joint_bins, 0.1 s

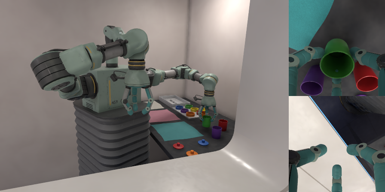R joints 111 34 -77 116 -111 130 129, 382 -131 1170, 0 0 -100, 0 100 0, 39, tips 0 -28 146, 24 14 146, -24 14 146. L joints 72 96 -76 118 -123 103 116, 308 507 959, 0 0 -100, -58 81 0, 47, tips 0 33 146, 27 -16 146, -26 -15 146. Torso joints 386. Base. Camera 919 -583 1396, -72 65 -24, 67 74 1

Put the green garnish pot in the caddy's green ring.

128 128 128 128 128 128 128 71 128 128 128 128 128 128 128 128 128 130 132 136 127 127 141 117 58 128 128 128 128 128 128 128 128 128 128 128 128 128
